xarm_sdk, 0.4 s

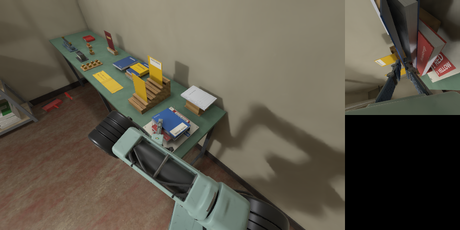R 450 365 90, 97 22 -12, -14 8 -99, 13. Base. Head 16 50. Camera -6 156 758, 62 18 -77, 28 -96 0
arm.set_servo_cartesian([449.6, 365.0, 90.2, -97.1, 6.2, -77.7])
arm.set_gripper_position(80)
base.move(0.0, 0.0, 0.0)
head.move(16.1, 50.0)

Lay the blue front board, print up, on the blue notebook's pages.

arm.set_servo_cartesian([408.8, 373.6, 101.8, -97.6, 4.7, -77.2])
base.move(-0.1, 0.1, 0.0)
head.move(16.0, 50.0)
